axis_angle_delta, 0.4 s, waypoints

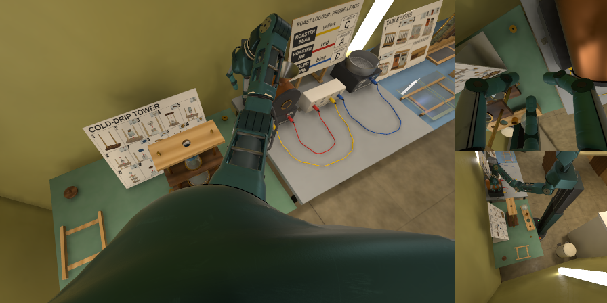R 608 -211 1013, 0 0 -100, -68 -73 0, 43, tips 0 -30 152, 26 15 152, -26 15 152. Base. Camera 93 -16 1551, 46 -12 -88, -25 -97 0

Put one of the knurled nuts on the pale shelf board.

position: 0.0 0.0 -8.3; gripper: 4.4; thumb: 0.0 0.0 0.1; index: 0.0 0.0 0.0; middle: 0.0 0.0 0.0
base: 0.0 0.0 0.0
